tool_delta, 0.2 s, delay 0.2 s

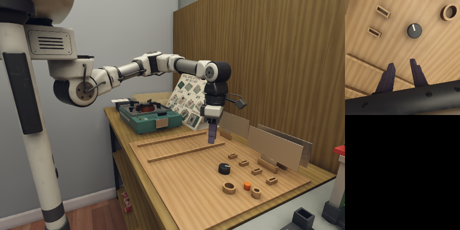R 140 264 600, -1 100 0, -35 0 -94, 32. Base. Camera 1217, 0 29 96, 100 -1 0

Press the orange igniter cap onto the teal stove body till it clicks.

R587577510500501527500 B500500500
